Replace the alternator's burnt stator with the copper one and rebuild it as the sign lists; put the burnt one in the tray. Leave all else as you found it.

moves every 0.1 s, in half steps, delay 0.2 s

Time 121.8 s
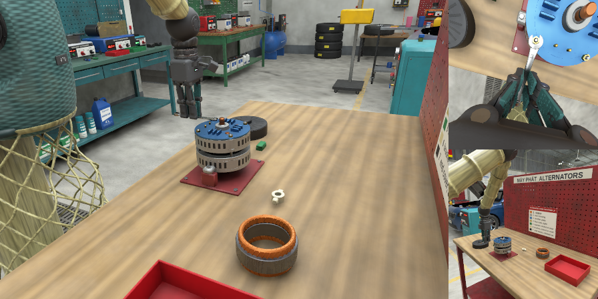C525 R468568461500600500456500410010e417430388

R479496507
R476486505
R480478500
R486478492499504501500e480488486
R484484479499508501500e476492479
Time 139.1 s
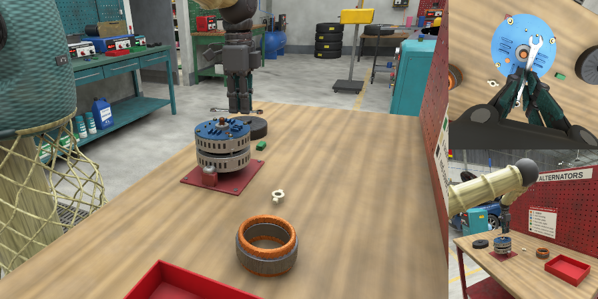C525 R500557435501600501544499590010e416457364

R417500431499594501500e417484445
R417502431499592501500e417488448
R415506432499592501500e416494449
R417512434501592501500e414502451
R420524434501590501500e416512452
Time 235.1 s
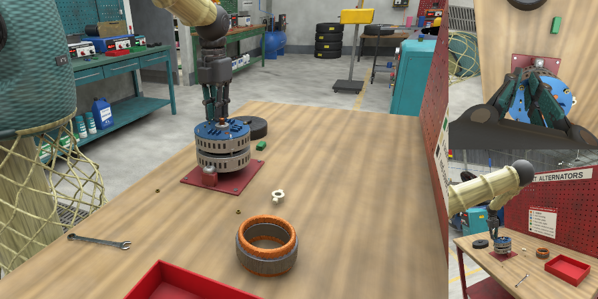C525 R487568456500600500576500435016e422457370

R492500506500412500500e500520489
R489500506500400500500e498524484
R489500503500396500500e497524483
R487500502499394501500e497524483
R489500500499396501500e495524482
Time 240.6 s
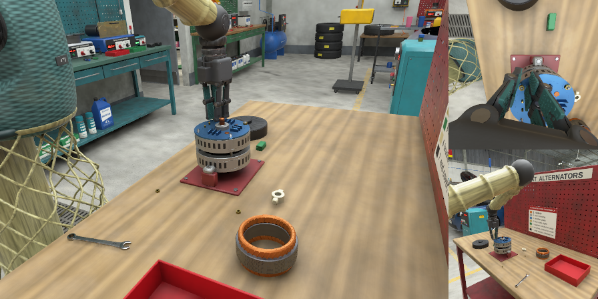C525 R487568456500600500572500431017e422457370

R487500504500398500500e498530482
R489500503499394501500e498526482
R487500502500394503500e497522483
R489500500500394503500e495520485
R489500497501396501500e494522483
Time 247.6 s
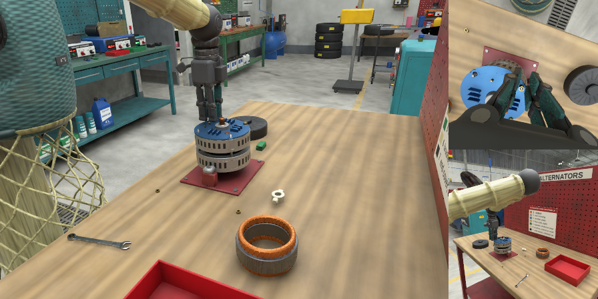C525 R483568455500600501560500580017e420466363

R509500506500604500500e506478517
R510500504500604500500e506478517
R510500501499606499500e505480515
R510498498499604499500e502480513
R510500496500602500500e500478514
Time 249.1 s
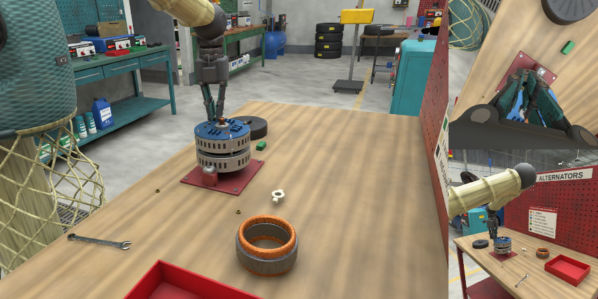C525 R485567456501600500600499504009e421462366

R490500496500396503500e493520482
R491500494501396501500e493522482
R493500493500398500500e494518486
R494500494500412500500e494518486
R497500497499450501500
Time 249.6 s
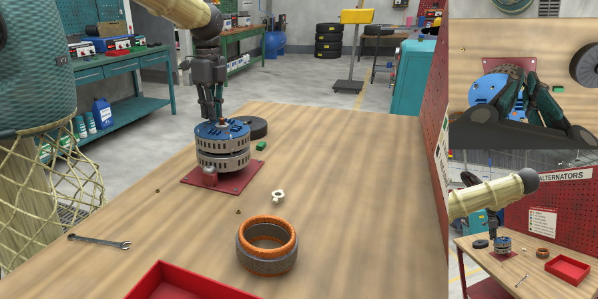C525 R483567455500600501561499579009e420467362

R499500501499496501510
R500500506500548500508
R503500508500584500500e506488511
R507498510500600500500e507488513
R509500508500604500500e507482515
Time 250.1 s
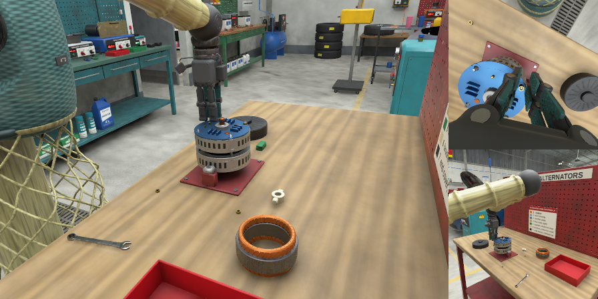C525 R482568455500600500540500592017e419468362

R509500506501604499500e505480515
R509498506501604499500e505480515
R509498503500602500500e506480517
R511498500500604500500e505478518
R511500500500604500500e503478517
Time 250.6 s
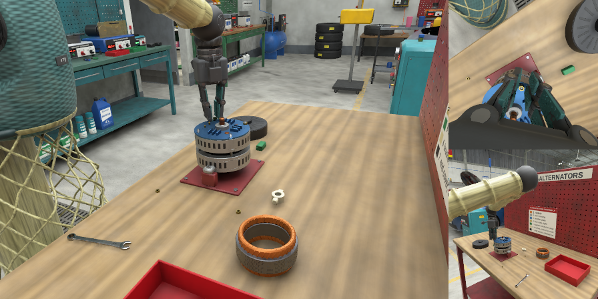C525 R485568456500600501598499521017e421463365

R508500497500602500500e503480514
R507498496499586499500e500480511
R503500497499544499500
R499500501500498500489
R496500504500448500500
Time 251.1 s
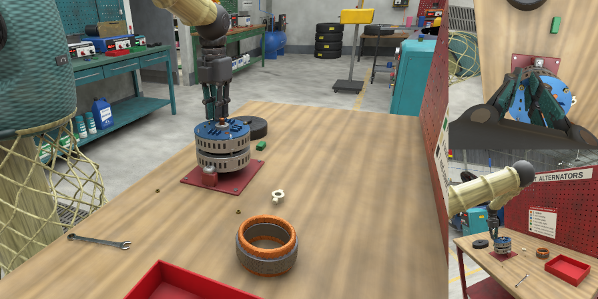C525 R487567456500600500576500434017e422458370

R492500506500412500500e500522486
R489498506500398500500e498528482
R489498503501396501500e497524483
R487496502500396503500e495524482
R489496500499396501500e494520483
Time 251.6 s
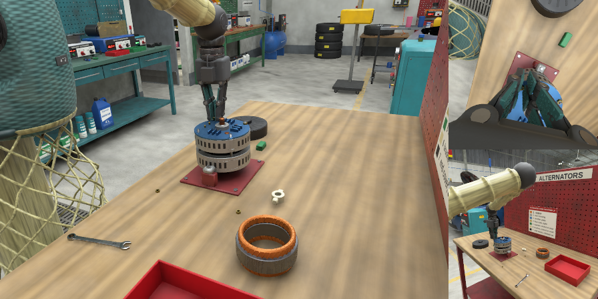C525 R486567456501600500598499478009e421461368

R489494497500396500500e493518485
R490494496500396500500e491516483
R491494494499396501500e494514486
R493494493499398501500e493516485
R494494494500418500500e493512487
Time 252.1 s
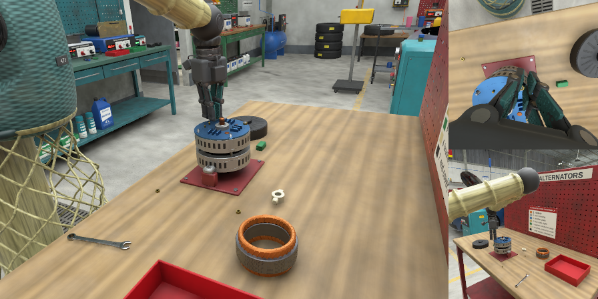C525 R483567455500600501566499575009e419467362

R496494499500458500500e496506493
hold
hold
hold
hold
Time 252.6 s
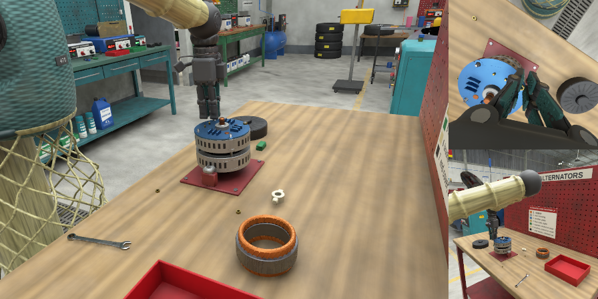C525 R482566454500600500524500597009e418469361

R500486503500504500500
R500472511500514500500
R501472531500536500500
R501488551500558500500e526480536
R501510565500576500500e538488547
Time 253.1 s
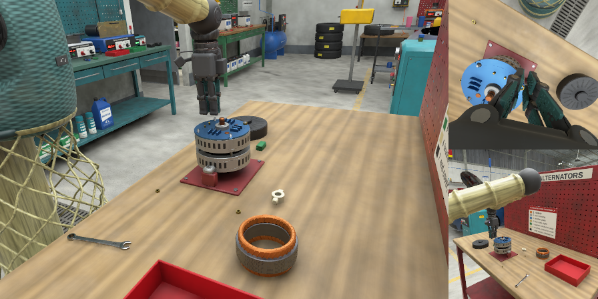C525 R482563456500600501532499595009e418467361

R500530572500588500500e546490561
R500552572500588500500e552498567
R501568571501584499500e554510568
R501580565501578499500e552520567
R500588558501572499500e551528566
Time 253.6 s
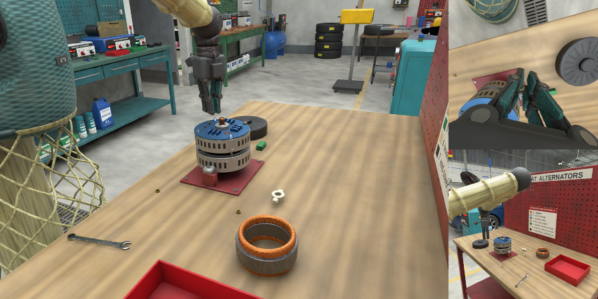C525 R483570474500600500588500548009e429463375

R501588551501562499500e546536559
R499590541500550500500e542540554
R499574527501532499500e529536536
R499556513501518499500e517528519
R499538504e510522510
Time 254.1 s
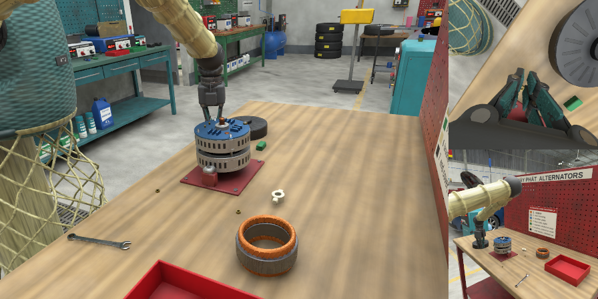C525 R483594487500600500600500493009e442471393

R499524501e507518507
R501512501
hold
hold
R500504500500500500512
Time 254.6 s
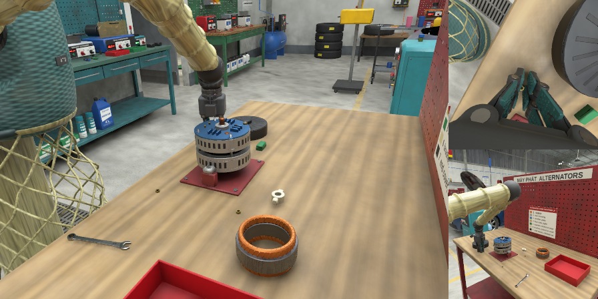C525 R483601488500600500599500488009e445477396

hold
hold
hold
R497502500
R497484500
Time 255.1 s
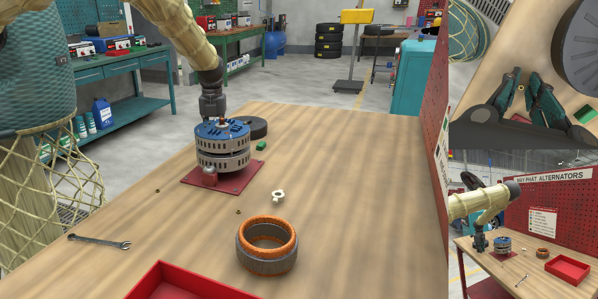C525 R483601488500600500599500488021e445477396

R499462499500502500500
R505434489500514500500e480462481
R511416477500528500497e471454469
R519410463500540500500e465450467
R526410456500552500500e463448467
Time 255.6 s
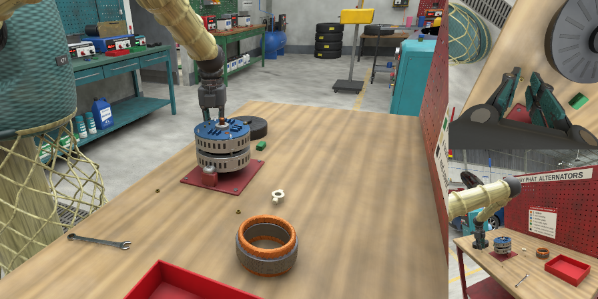C525 R484589486500600500597500478019e441469392

R529414450500560500500e461452465
R530418446500564500500e461454468
R534430436499574501500e463458470
R540446430499582501500e467466474
R543466427500586500500e471474478
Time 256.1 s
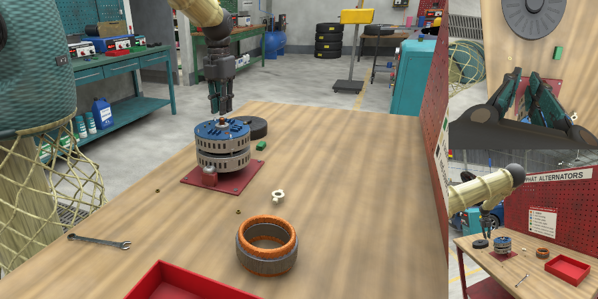C525 R492566471501600500569500428018e430456382

R542482424500590500500e476480482
R542492424500590500500e481486485
R541496426499588499500e486490489
R537502433499578499500e490492493
R532506444500566500500e494494497
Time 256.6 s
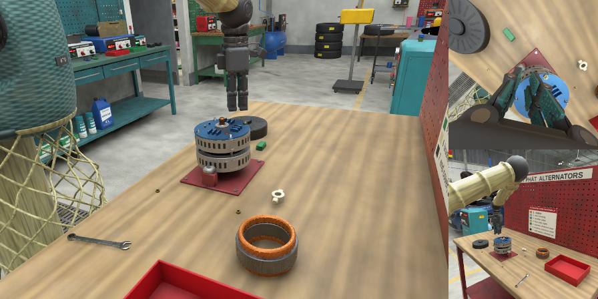C525 R503561451500600500493500400018e424451377

R521518464500544500500e503504500
R511530483497522500500e509512503
R503532497
R500524500
R499512501
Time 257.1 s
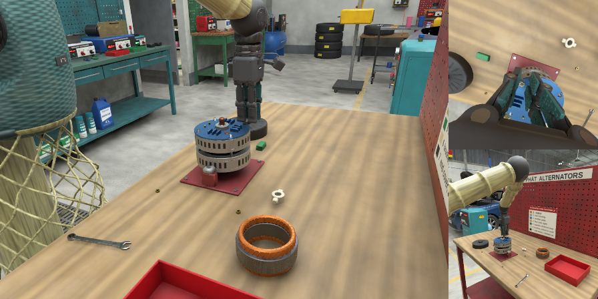C525 R508566442500600500459499409018e424452377

hold
R499502501
hold
hold
R499502501500500500488
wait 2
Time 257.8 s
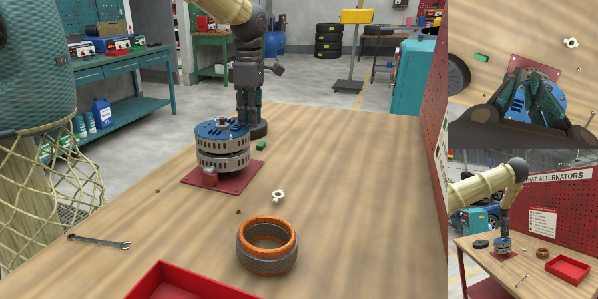C525 R508568442500600499459499409018e425453378

hold
hold
R500500500
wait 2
R501500504500458500500
R503500508500416500500e503526483
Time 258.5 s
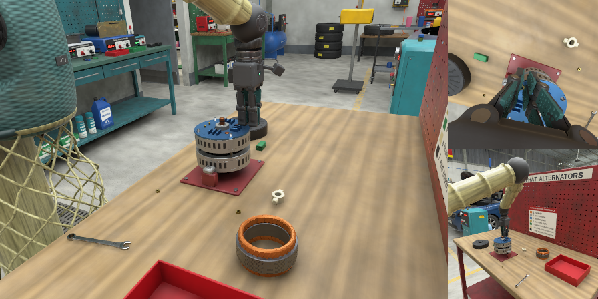C525 R508568442500600499459499409009e425453377

R502500513500398500500e502534480
R499500513501394501500e501532482
R497500511501392501500e501532482
R496500513500392500500e500530480
R493500510501390499500e498526482
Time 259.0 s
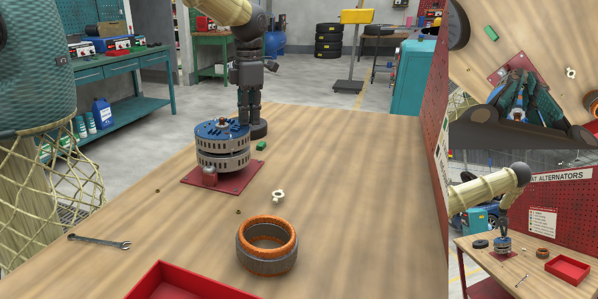C525 R508568444500600499528499404009e426459374

R492500509501390501500e497524483
R490500507501392501500e497526483
R489500506501396501500e495524482
R492500506501418501500e495520485
R496500504501458501500
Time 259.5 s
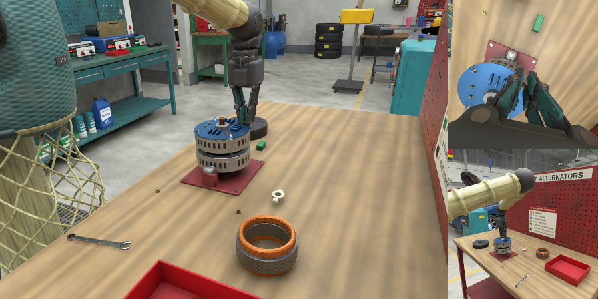C525 R506568446501600500598499482009e425467369

R500500503501506501510
R504500504500556500508
R509500503500592500500e505480515
R510500498501606499500e504486513
R511500494501608499500e502480513
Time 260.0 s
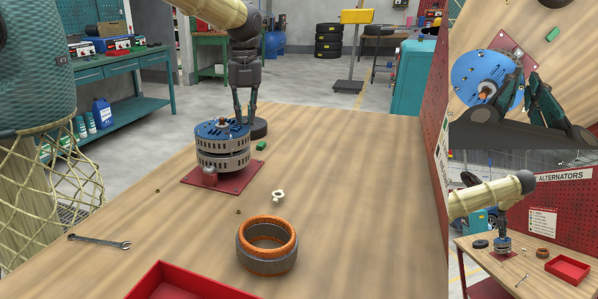C525 R506568446500600500598500482017e426465370

R508500491500608500500e502476516
R506500491500608500500e502476516
R504500493499610499500e500474517
R504500490499610499500e500474517
R501500490500604500500e499474516
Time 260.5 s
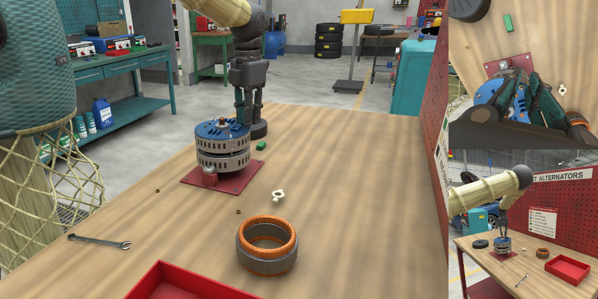C525 R508568444500600500537500407017e426459374

R498500490500598500500e497470517
R498500493500568500500e497478511
R501500499500524500489
R501500504500472500500
R500500508500426500500e501522487
